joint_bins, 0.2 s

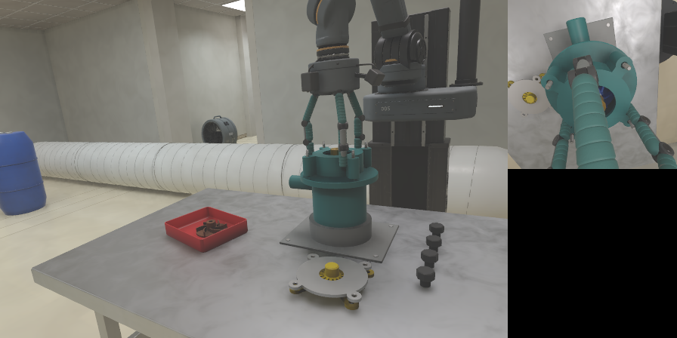R joints -8 21 23 119 -11 44 35, 521 -49 944, -1 0 -100, -86 -50 0, 104. Torso joints 777. Camera 1204 192 1104, -81 -54 -23, -54 84 -9

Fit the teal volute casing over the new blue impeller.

128 129 131 129 129 124 129 187 128
